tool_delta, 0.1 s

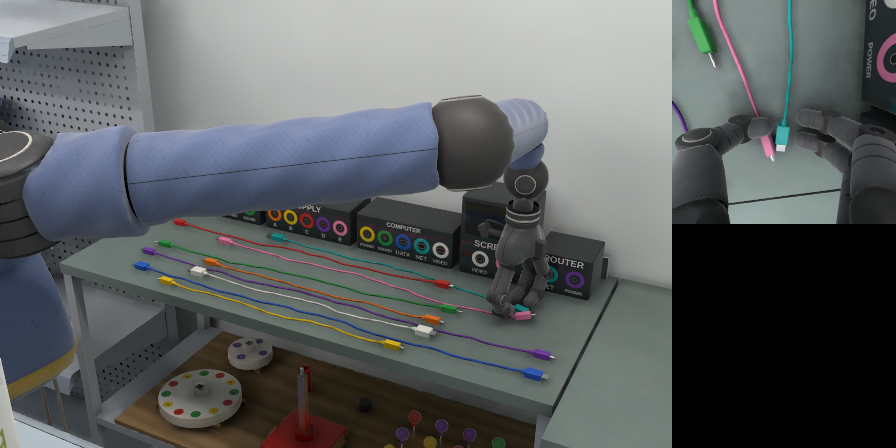R 321 818 1364, 0 100 0, 69 0 73, 27, tips 0 -25 161, 15 24 160, -15 24 160. Base. Camera 824, -1 42 91, 100 2 0

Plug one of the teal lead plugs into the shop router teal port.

R499499502499500500502t500498502i500500500m500500501 B500500500
